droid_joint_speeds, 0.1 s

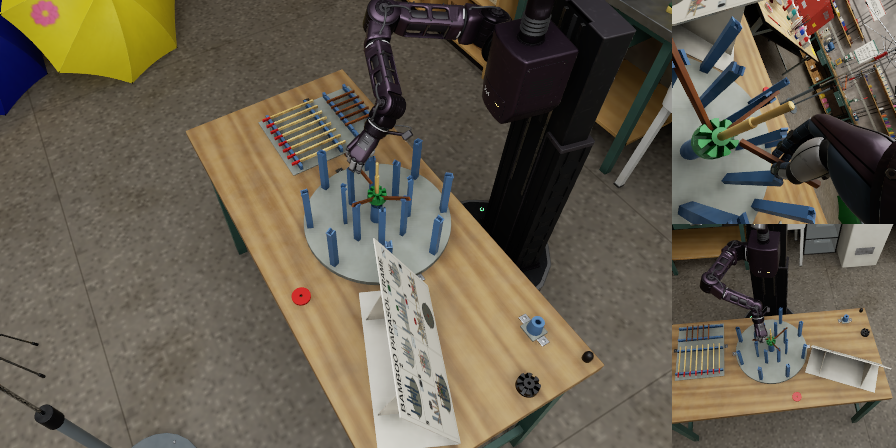R joints 103 18 -113 105 56 -60 62, 520 35 187, 14 -22 -96, 82 57 -1, 3, tips 12 31 105, 20 47 106, 5 46 106, -8 35 51, -18 34 46. Torso joints 661. Base. Camera 798 999 1310, -12 -58 -81, -96 28 -6

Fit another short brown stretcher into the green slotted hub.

[-0.06, 0.01, -0.02, -0.02, -0.08, 0.02, 0.02, 1.00, 0.000, 0.000, 0.000, 0.000, 0.000, 0.000, 0.000, 0.000, 0.000, 0.000, 0.000, 0.000, 0.000, 0.000, 0.000, 0.000, 0.000, 0.000, 0.00]
